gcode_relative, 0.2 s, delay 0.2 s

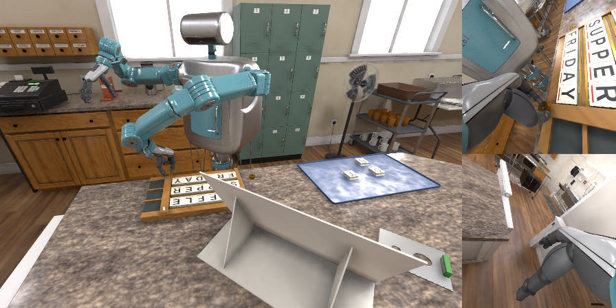R 421 -342 314, 0 0 -100, 100 0 0, 96, tips 15 -12 123, 21 106 124, 4 106 125. L 409 31 56, 0 0 -100, 100 -3 0, 10, tips 16 -29 124, 15 -63 125, 7 -45 63. Base. Camera 864 675 542, -72 -51 -48, -57 82 -1

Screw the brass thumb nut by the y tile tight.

T2 G91 G1 X0.0 Y0.0 Z0.0 A-0.1 B0.1 C5.6 S13.3
T2 M100 (thumb) 0.4 1.9 0.0
T2 M100 (index) 0.6 -1.1 0.1
